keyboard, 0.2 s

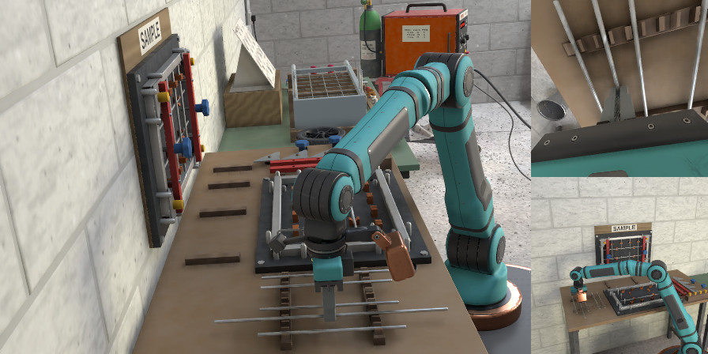R 62 630 1007, 0 100 0, 3 0 100, 5. Camera 663, -3 34 94, 100 8 0

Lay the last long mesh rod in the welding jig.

> r26 w20 e4 x5
